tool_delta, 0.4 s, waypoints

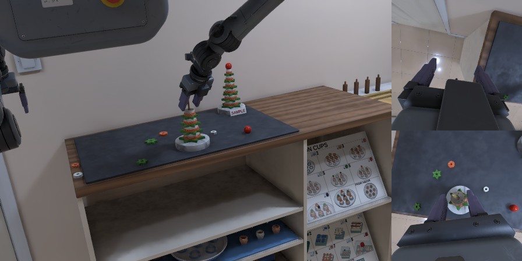R -56 353 1255, -34 82 46, 80 0 60, 48. L -631 302 1187, -11 96 27, 93 0 37, 94. Base. Camera 513, -3 34 94, 100 10 0

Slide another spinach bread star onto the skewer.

R532497448498500503495 L500500500 B500500500
